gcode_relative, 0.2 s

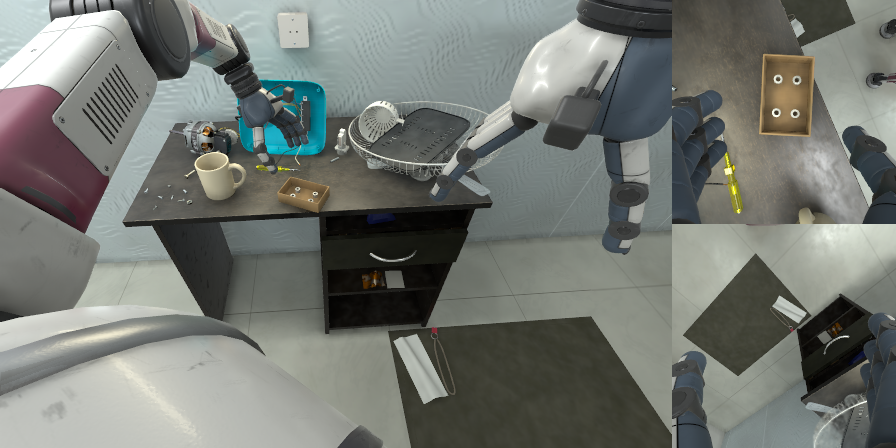R 460 24 1103, 0 0 -100, 0 100 0, 126, tips 0 -75 145, 23 74 147, 0 74 147, -23 74 147. L 647 507 877, 10 -42 -90, -98 -19 -2, 97, tips 0 59 145, 23 -57 147, 0 -57 147, -23 -56 147. Camera 176 45 1304, 58 39 -72, 56 -83 0

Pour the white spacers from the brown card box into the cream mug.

T2 G91 G1 X0.0 Y0.0 Z0.0 A0.0 B0.0 C0.0 S98.4
